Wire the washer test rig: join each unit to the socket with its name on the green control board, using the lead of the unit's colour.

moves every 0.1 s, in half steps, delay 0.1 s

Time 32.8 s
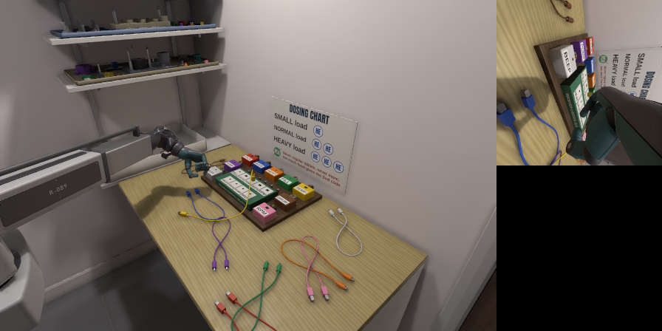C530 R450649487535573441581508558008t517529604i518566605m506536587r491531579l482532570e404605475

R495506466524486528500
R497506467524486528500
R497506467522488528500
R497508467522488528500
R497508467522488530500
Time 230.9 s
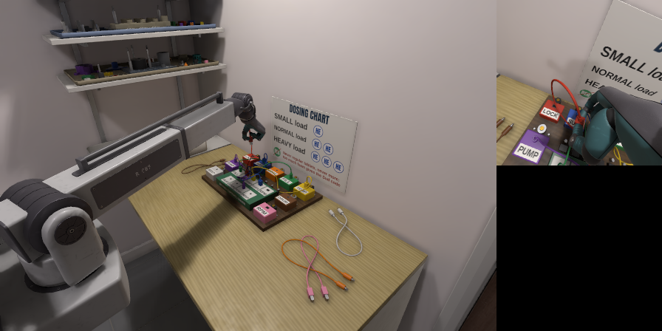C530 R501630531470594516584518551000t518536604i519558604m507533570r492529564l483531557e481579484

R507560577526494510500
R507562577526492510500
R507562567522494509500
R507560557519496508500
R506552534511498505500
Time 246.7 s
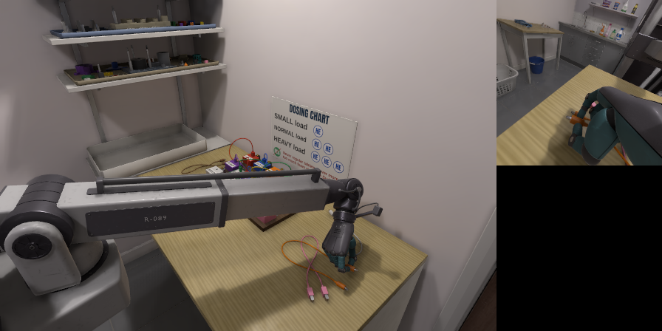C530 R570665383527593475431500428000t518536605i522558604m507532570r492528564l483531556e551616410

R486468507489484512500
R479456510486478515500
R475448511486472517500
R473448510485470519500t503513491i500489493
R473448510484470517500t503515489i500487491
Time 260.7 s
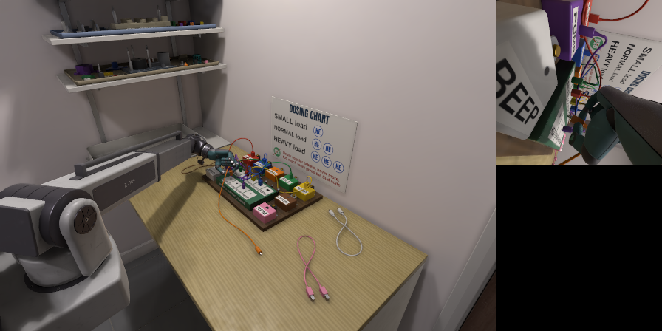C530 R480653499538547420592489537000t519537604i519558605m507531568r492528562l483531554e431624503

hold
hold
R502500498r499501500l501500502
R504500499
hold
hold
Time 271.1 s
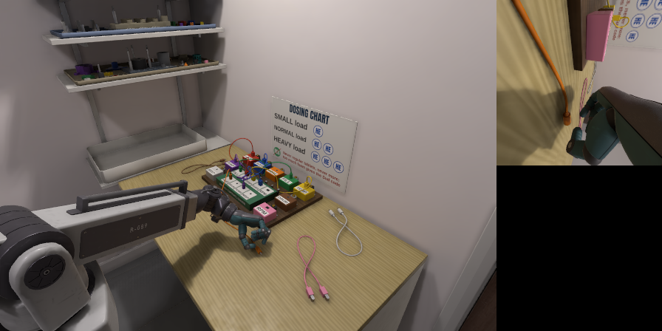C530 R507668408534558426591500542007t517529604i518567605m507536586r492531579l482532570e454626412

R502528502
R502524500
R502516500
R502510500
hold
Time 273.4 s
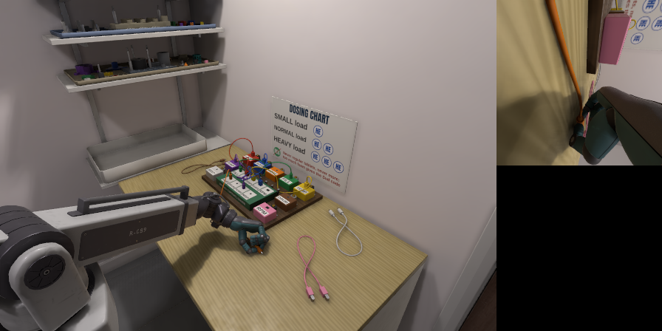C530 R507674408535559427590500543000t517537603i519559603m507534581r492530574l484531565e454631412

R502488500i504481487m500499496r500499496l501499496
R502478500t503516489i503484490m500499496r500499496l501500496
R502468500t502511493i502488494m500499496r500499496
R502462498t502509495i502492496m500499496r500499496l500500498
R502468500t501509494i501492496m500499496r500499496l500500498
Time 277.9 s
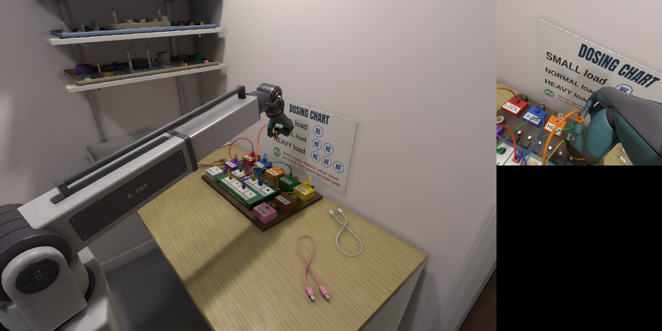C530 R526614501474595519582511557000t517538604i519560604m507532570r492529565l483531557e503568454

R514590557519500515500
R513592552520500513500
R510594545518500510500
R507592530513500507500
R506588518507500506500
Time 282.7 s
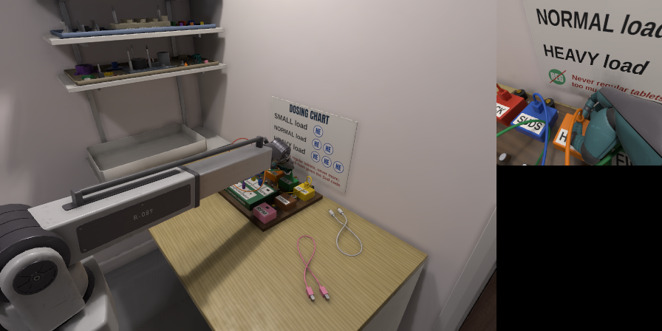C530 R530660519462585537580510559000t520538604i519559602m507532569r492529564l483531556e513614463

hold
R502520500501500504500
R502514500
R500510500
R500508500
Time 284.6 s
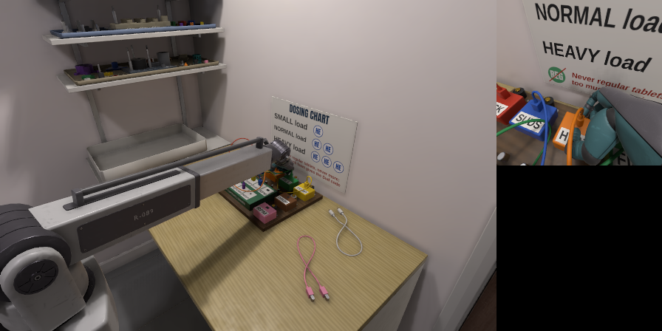C530 R530661519462585536580511559008t519527605i518568604m507533577r492529572l483530563e513615463

R511496488r500501503l500502504
R515488481m500501503r500501503l500502504
R514476476m500501502r500501502l500501502
R511462472l500501502
R503450468
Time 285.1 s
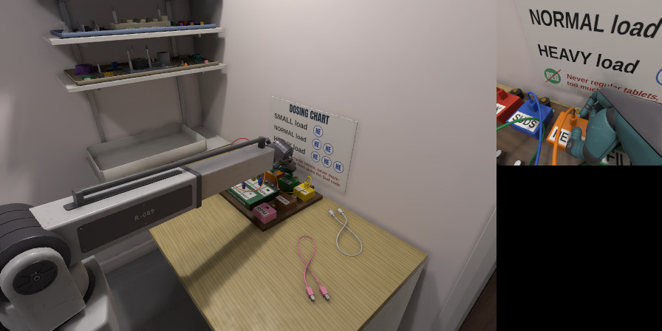C530 R532659515461585536580511559007t518529604i518567605m506535585r491531578l482532569e515612459

R499444467l500500502
R496452474
R496464481
R498480489
R501492496
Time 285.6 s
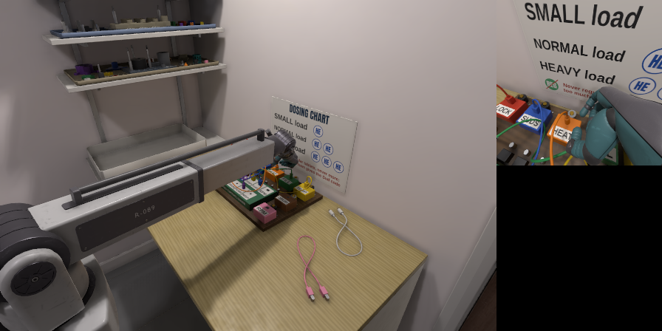C530 R531647508461584537580511559007t518529604i518567605m506536586r492532578l482532571e514602452

hold
hold
R502486498
R501472496
R501452488496500499500
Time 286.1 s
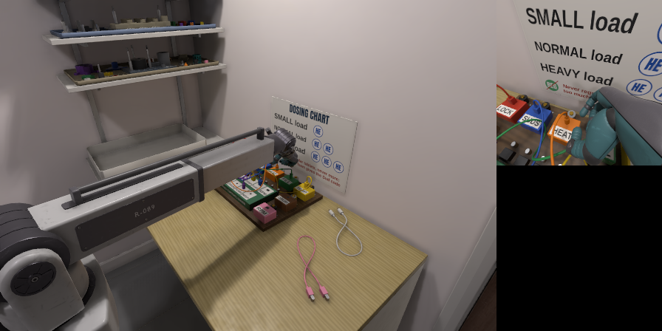C530 R531645508461584537580511559007t518529604i518567605m506536586r492532578l482532571e514600452

R504442474493502496500
R505442452489502493500
R506450430484504490500
R507458415480506489500
R508466410478506489500
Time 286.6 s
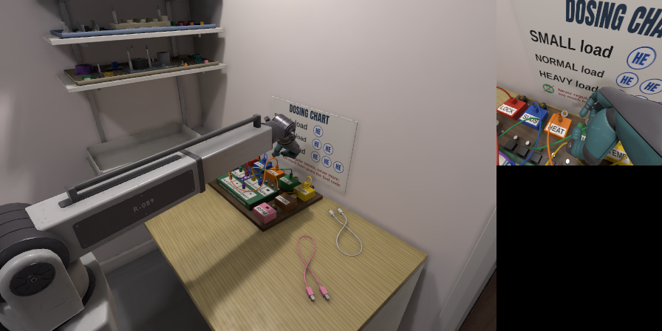C530 R532632498465589531581512557007t518529604i518567605m506536586r492532578l482532571e512586446

R508478410476504488500
R509490408476504488500
R509504408476506486500
R509516406476506486500
R507524407476506488500
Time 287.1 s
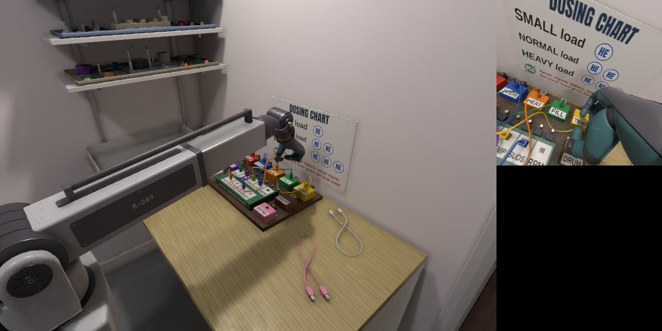C530 R534627474476596514586514550007t518529604i518567605m506536586r492532578l482532571e506578433

R508528410476506488500
R508530410474506488500
R509530408474504488500
R509530408476504486500
R509530408476506486500
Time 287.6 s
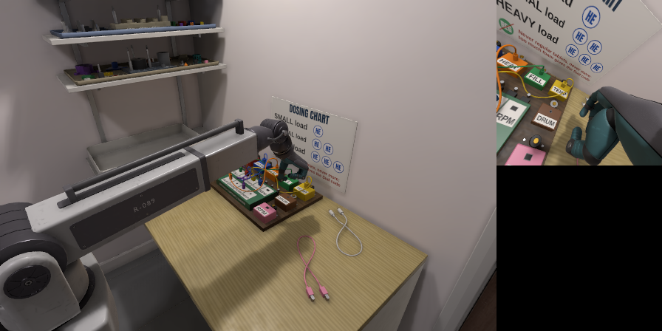C530 R535634449487599494590514542007t518529604i518567605m506536586r492532578l482532571e500582420

R506530409476506488500
R508530410476506488500
R508530410476506486500
R508530410475506486500
R508530410474504488500
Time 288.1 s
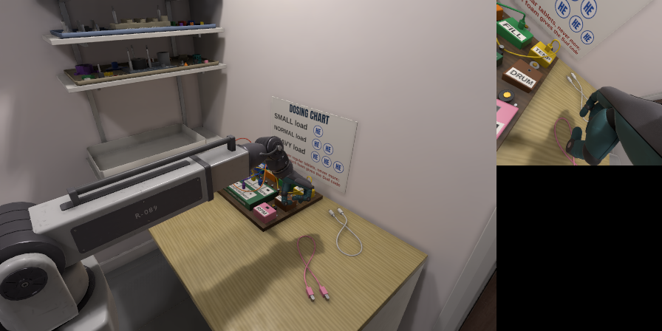C530 R537642424497597475593511534007t518529604i518567605m506536586r492532578l482532571e495589408

R509532408476506488500
R508530410476506488500
R508532410476506486500
R508532410476506486500
R509532408476506488500
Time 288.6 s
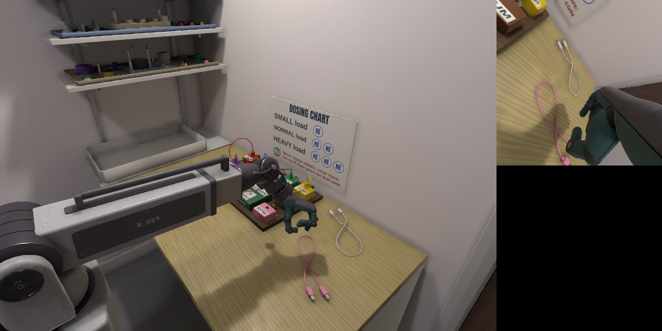C530 R539649399506589455596507527007t518529604i518567605m506536586r492532578l482532571e491598397

R509532408476506488500
R508532410476504486500
R508532420478504489500
R507536432481504492500
R506540454487504493500
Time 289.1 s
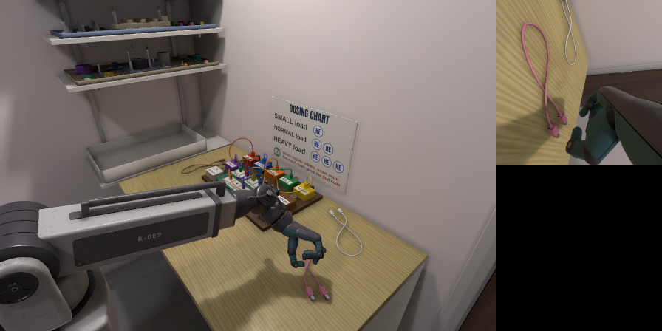C530 R541656375512577438598502522007t518529604i518567605m506536586r492532578l482532571e488610385

R502542474493502496500
R502534492
R502524498498500500500
R502512500
R500506500
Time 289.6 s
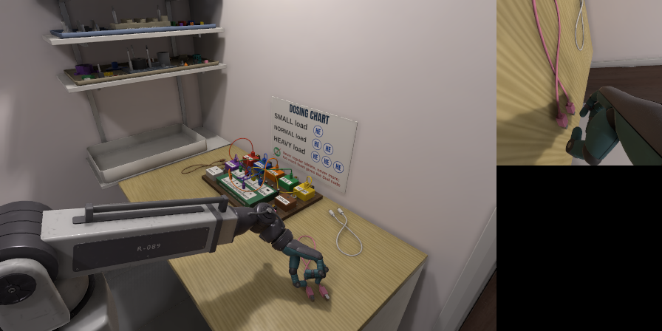C530 R541665368514572432598500520007t518529604i518567605m506536586r492532578l482532571e488619382

hold
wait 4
R502502502
hold
hold
hold
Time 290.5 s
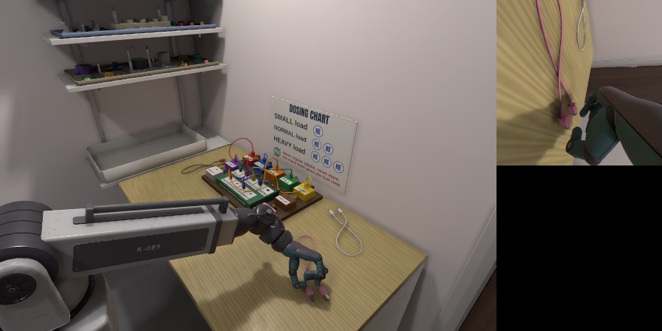C530 R541666368514572432598500520007t518529604i518567605m506536586r492532578l482532571e487620382

R502508502
R500514502
R498522502
R498526502498502500500
R500526502
R502524502
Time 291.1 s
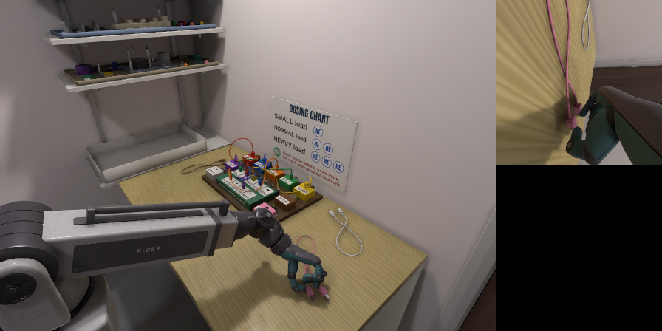C530 R540670369514572432598500519007t518529604i518567605m506536586r492532578l482532571e487623383

R502516500
R502510500t500501500i500498499
R504506501t500502500i500497499
R506504501t501509497i502490496m500499497r500499497l501500498
Rt500502500i500498500m500500501r500500499l501500500
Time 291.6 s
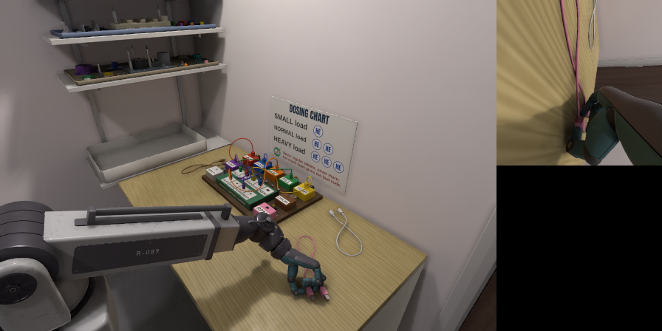C530 R541674369513572432598500519006t518530604i518566605m506536586r492532578l482532571e488627383

Rt500502501i500497500l500500501
Rt499500500i500497499m500501501l500500501
Rt501509495i502488493m500499497r500499497l501500498
Rt502518489i504482487m500498496r500499496l502499496
Rt503519489i504482488m500498496r500499496
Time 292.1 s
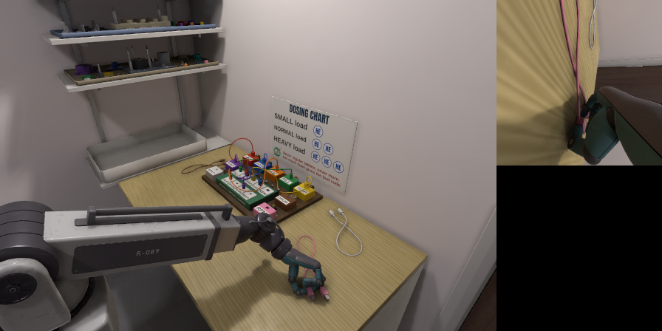C530 R541674369513572432598500519000t517534603i519559603m506536586r492532577l482532570e488627383

Rt503521488i504483489m500498496r500499496l502499496
R502496500t503521487i504482488m500498496r500499496l501499496
R502492500m500499496r500499496
R502486500m500499496r500499496l501499496
R502478502t502520485m500499496r500499496l501500497
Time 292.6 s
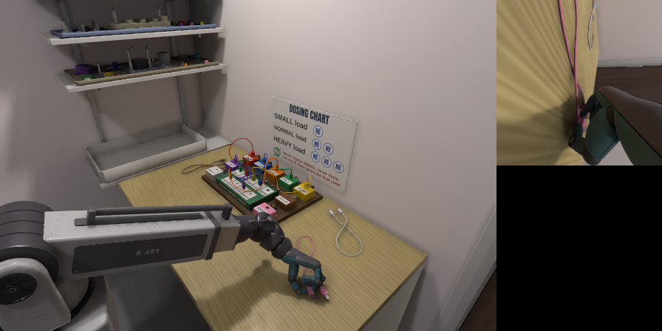C530 R541673369513572432598500519000t518536604i519558603m507533580r492530572l483530563e488626383

R502468502m500499496r500499496l501500497
R502462500m500499496r500499496
R502470500
R502478500t503520485m500500497r500500496l500501499
R502488500
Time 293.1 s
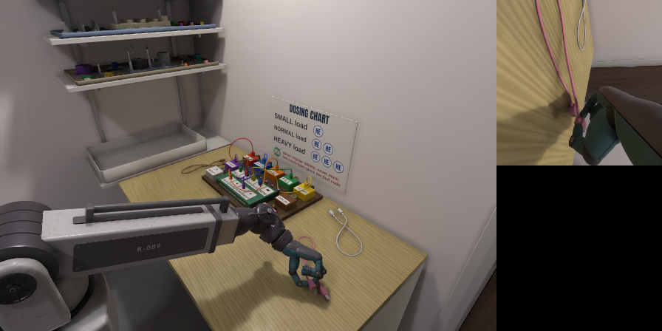C530 R541665369513572432598500519000t518536604i519558603m507532574r492528567l484530559e488620383

hold
Rm500501497r499500497l500501499
hold
hold
R494498509503498503500t504527476i506475477l501500501
R485496519507498504500t505529473i507474474
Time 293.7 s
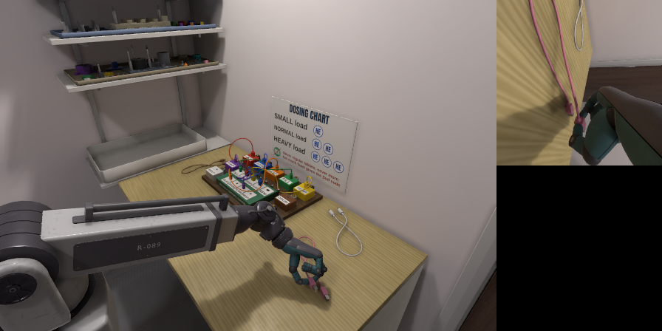C530 R541664369513572432598500519000t518536604i519558604m507533570r492529564l483531556e488618383

R471494536511498507500t505531471i507472473l501500501
R459492552516496510500
R452488565522494513500
R450488573524494514500
R453488580525494514500
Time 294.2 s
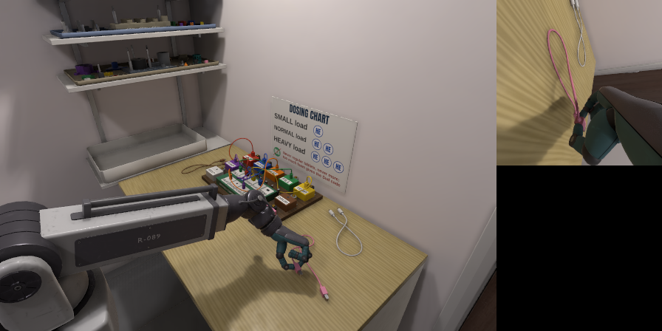C530 R531662382510581443597505523000t518536604i519559603m507533570r492529564l483531557e482613387

R456488582525494514500
R458488583525494516500
R456488584525494516500
R454488584525494514500
R453488581525494514500
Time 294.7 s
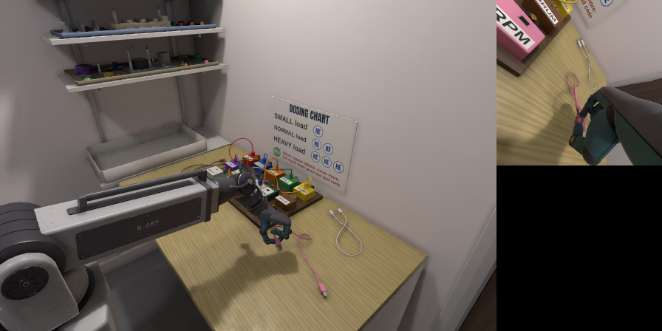C530 R519659404502593462595510530000t518536604i519559603m507533570r492529564l483531557e476605395

R451488581525496516500
R449488581525496516500
R447490580525494516500
R445490578525494514500
R444490575525494514500
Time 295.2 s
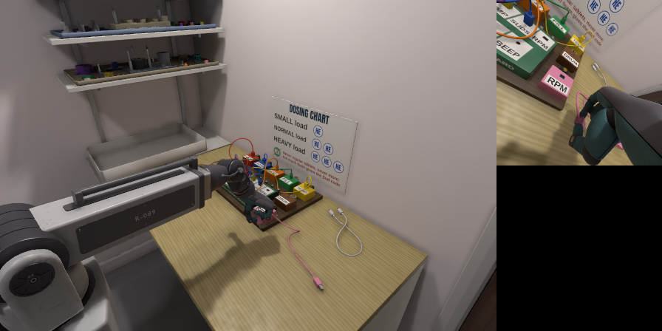C530 R505656426492598483592514538000t518537604i519559603m507533570r492529564l483531557e470600402

R444488573527494515500
R451488569529494517500
R465490564529494517500
R489490557529492517500
R512488554529492517500
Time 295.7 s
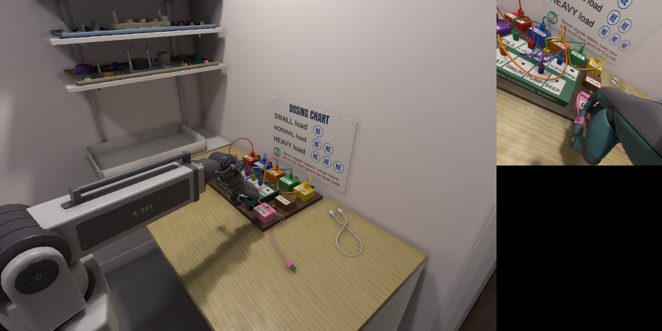C530 R493653445479598505587516546000t518537604i519559603m507533570r492529564l483531557e465598407

R536488558529494517500
R551490565527494516500
R558492571527494515500t506531470
R561492574527496515500
R563490574525496514500
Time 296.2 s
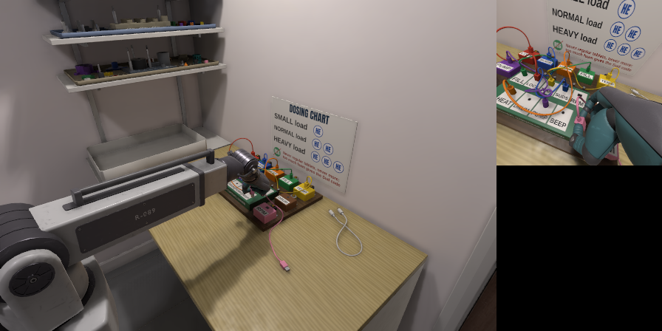C530 R502650462465590526582515556000t518537604i519559603m507533570r492529564l483531557e480600412

R561492574525494514500
R555498566522496511500
R547504556520498511500t505531472i508472471
R532516538513498507500
R518526519507498504500
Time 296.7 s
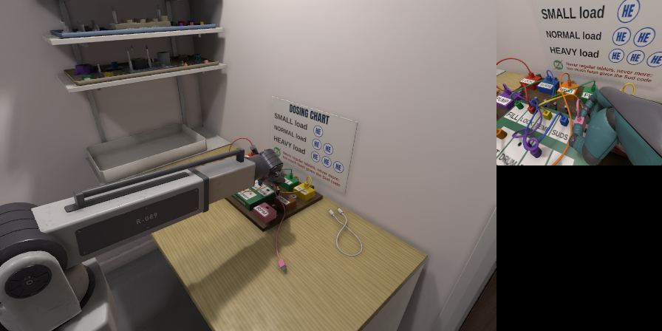C530 R515649480455579541578513561000t518537604i519559603m507533570r492529564l483531557e499605422

R509524506504500501500
R504518501
R502510498
hold
hold
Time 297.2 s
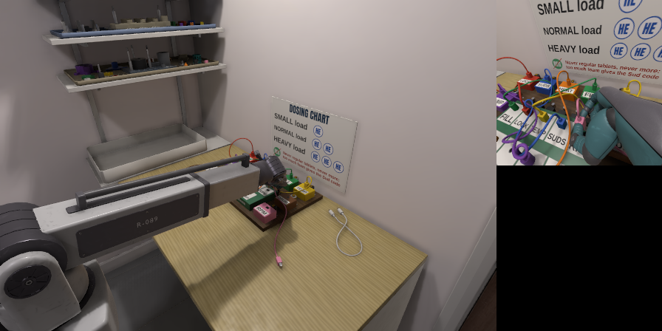C530 R516654481454578542577512562000t517537604i519559603m507533570r492529564l483531557e502610424

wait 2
R500502498
R501506496498502500500
R501508496
R501510496500502502500
R502512498500502502500
R502512498
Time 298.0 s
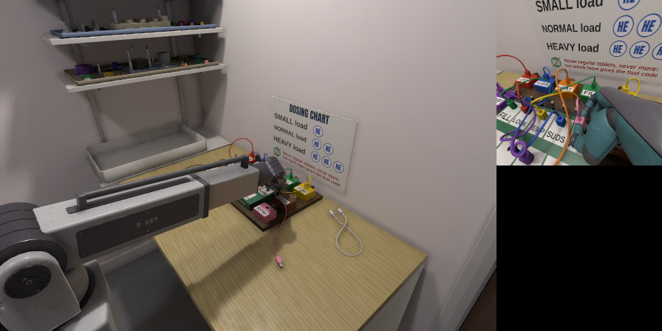C530 R516655480454578542578513561000t517537604i519559603m507533570r492529564l483531557e501611423

R503510497
R506508493
R505508495
R505510495
R503508497
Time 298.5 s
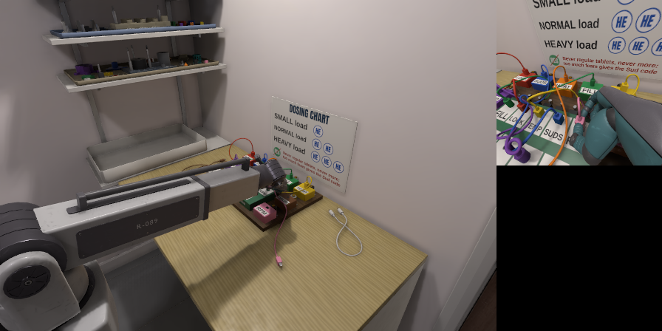C530 R517657480454578543578513561000t518537604i519559603m507533570r492529564l483531557e502613423

hold
hold
R502508498
R503512497
R503516497
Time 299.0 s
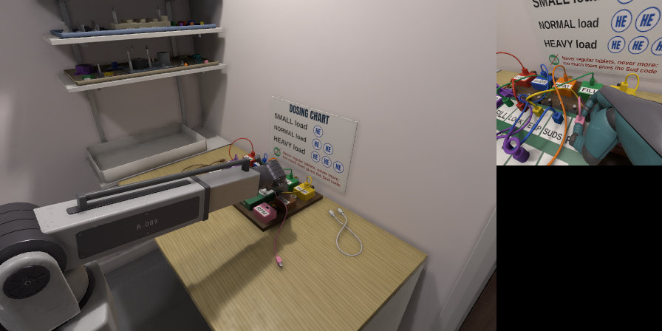C530 R517658480454578543578513561000t518537604i519559603m507533570r492529564l483531557e502613422

R503518497
R502522498i507471473
R502526498
R500520500
R500514502
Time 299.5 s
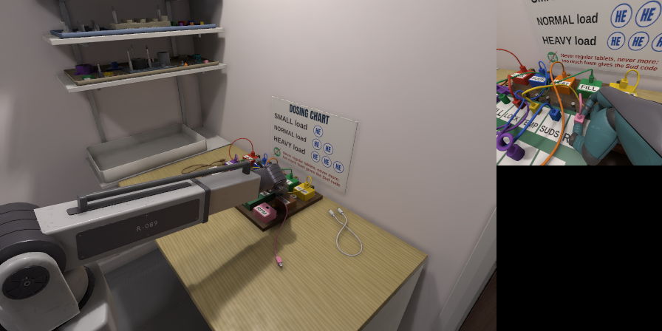C530 R517661479455578543579513561000t519537604i520559601m507533570r492529564l483531557e502616422

R500512502
R500510502
R500506502
R500502502
R500500502500500500500
hold
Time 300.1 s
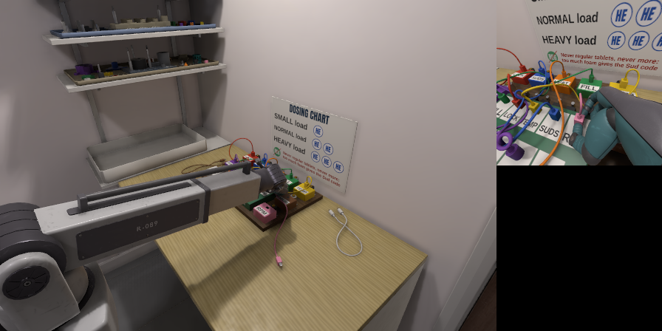C530 R517661479455578542579513561000t518537604i520559601m507533570r492529564l483531557e502616422

hold
R500502502
R497502503
R497506503
R497510503
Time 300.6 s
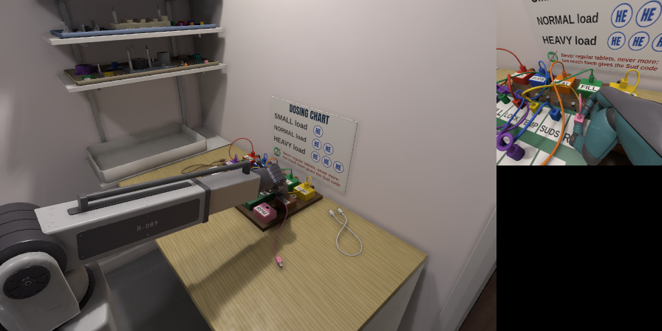C530 R517661479455578542579513560000t518537604i520559602m507533570r492529564l483531557e502615422

R498514502
R497520503
R497522503
R497524503
hold
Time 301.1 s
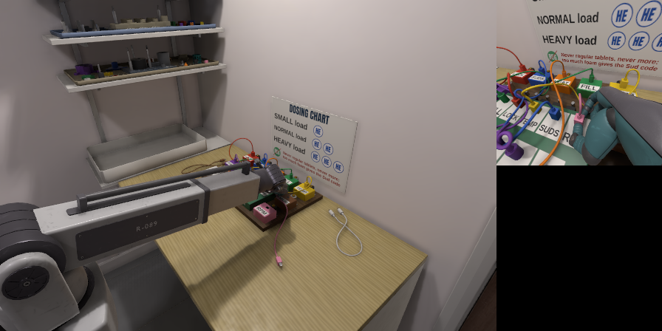C530 R517661479456579542579512561000t518537604i520559601m507533570r492529564l483531556e502616422

hold
R497516503
R498512502
hold
hold
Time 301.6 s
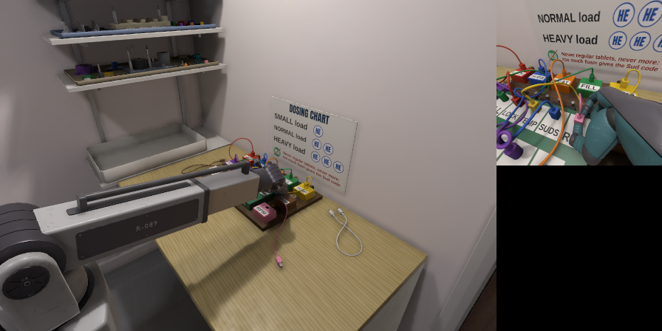C530 R517661479456580541579512561000t518537604i520559601m507533570r492529564l483531556e501616423

hold
hold
R500512502
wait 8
Rt504530472i506473476
Rt503523482i504479485m500500505r500500503l500500502
Rt501507495i501494498m500502509r500501506l500500509
Rt499493499i498506503m500502513r500502511l499501510
Rt499491500i498508504m500504510l498502514
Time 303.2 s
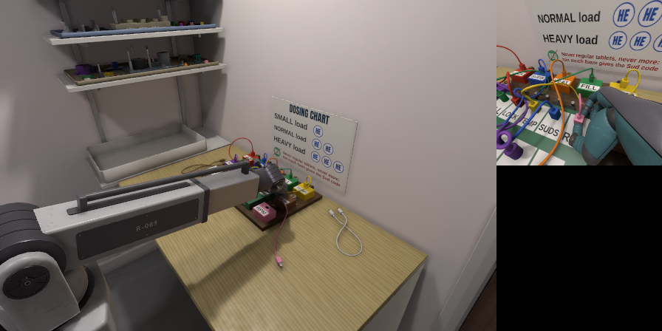C530 R517661479456580542579512560000t519537604i520559602m507533576r492529568l484530558e501616423

R500512500t498491500i498509503m499502508r499502506l498503513
Rt499495500i498506502m500501503r499501503l497504512
Rt500499500i499503501m500500502r499501503l497504509
Rt501501500m500500502r500501502l496504508
R506510499
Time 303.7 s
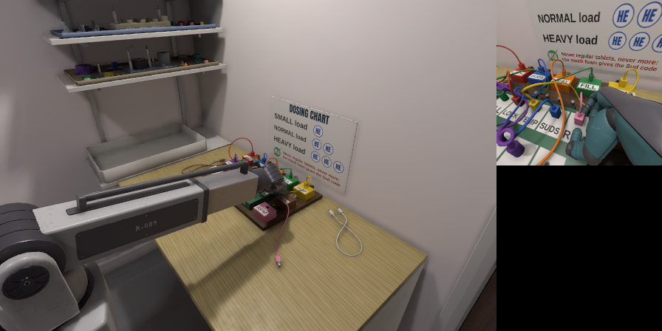C530 R517661479457580542579512560009t517528604i518568605m507536585r491532579l484531569e501616423

R510506494t500501500i499501501l496504507
R513496487
R517486479i500500501r500499498
R515470471i500499500l498502503
R510456467i500498499l501500499
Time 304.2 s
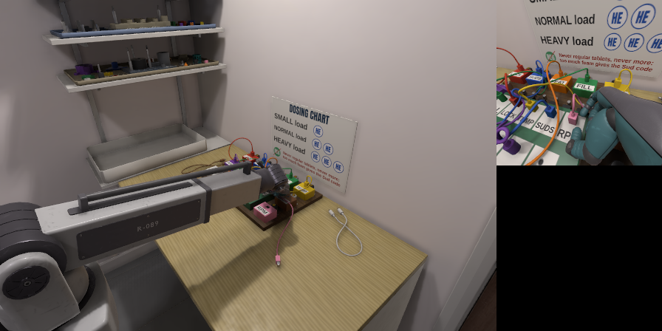C530 R519659476455579542579512560008t517529604i517568606m506536587r491532579l479535576e503615420

R501448467l503498496
R498450471l502499497
R499462477l502498496
R501478486l501499498
R501490494
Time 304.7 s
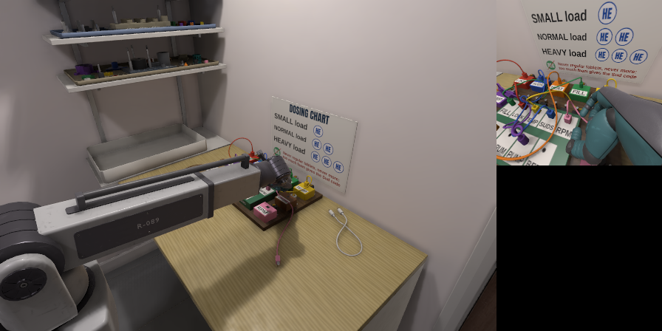C530 R519648469455579542579512560007t517529604i518567605m506536587r491531578l481533572e502605413

Rl501500499
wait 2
R502502492496502499500l501500500
R502502484491502496500
R500502473483504494500
R500504463476506490500
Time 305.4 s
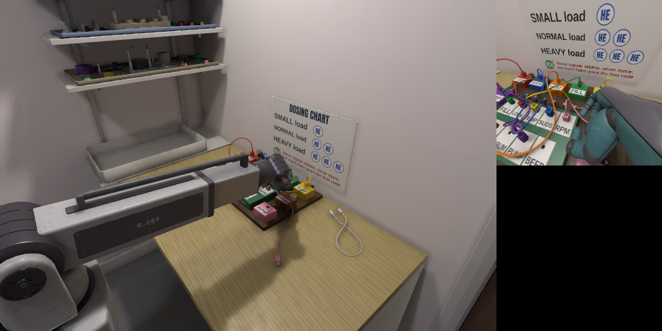C530 R519647466456580540579513559007t517529604i518567605m506536587r491531578l481533571e502603412

R502506455472508487500
R502506453470508487500
R502506453468510487500
R501506453468510487500
R501508451468508488500
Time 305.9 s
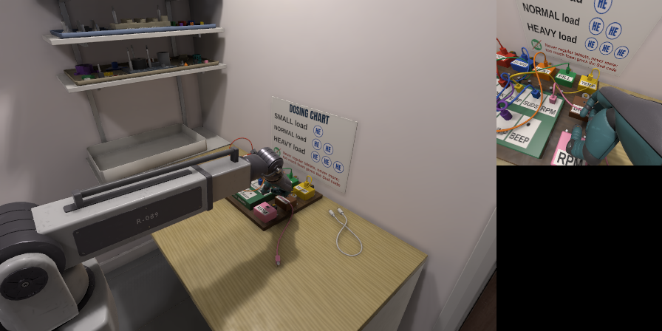C530 R519649455467592522585519549007t517529604i518567605m506536587r491531578l481533571e495597411

R503508451466508488500
R502508453466508486500
R502508453468508487500
R502508453468508487500
R503508451468510487500
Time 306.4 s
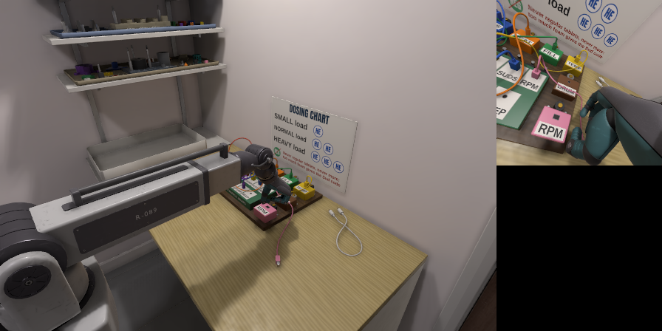C530 R520651441478598497591521537007t517529604i518567605m506536587r491531578l481533571e489595412

R501510453468510487500
R501510453468508488500
R502510453466508488500
R502510453466508488500
R502510453468508487500
